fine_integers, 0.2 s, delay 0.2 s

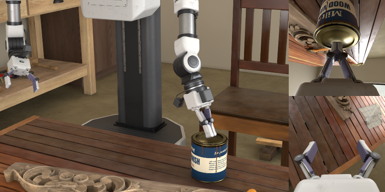R 601 -73 190, 53 60 -60, 84 -42 33, 96. L 579 655 143, 17 44 -88, -93 36 0, 0. Camera 1845 1155 708, -82 -47 -31, -49 87 -2
60083,-7308,19033,-21403,-15732,-12988,9600,57858,65474,14345,-15363,22400,3837,0

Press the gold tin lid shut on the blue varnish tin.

60299,-7085,18914,-21441,-15759,-12927,9600,57640,64615,17399,-15428,22519,3685,4000
